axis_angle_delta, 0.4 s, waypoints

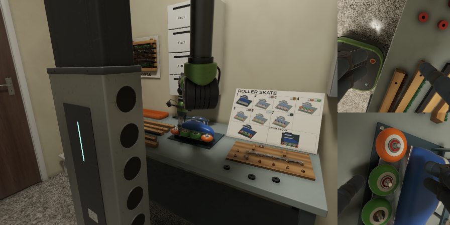R 398 37 112, 37 31 -88, 84 29 46, 75, tips 0 -46 146, 12 45 146, -12 45 147. L 219 501 164, 0 0 -100, 97 23 0, 65, tips 0 42 146, 12 -40 147, -12 -41 146. Base. Camera -413 -450 426, 79 55 -26, 57 -82 -3

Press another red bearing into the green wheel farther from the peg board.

right position: -0.7 0.9 -0.1; rotation: 0.21 0.46 -0.86 42.4; gripper: 7.4; thumb: 0.0 0.0 0.0; index: 0.0 0.0 0.0; middle: 0.0 0.0 0.0
left position: 0.0 0.0 0.0; gripper: 6.5; thumb: 0.0 0.0 -0.1; index: 0.0 0.0 0.0; middle: 0.0 0.0 0.0
base: 0.0 0.0 0.0
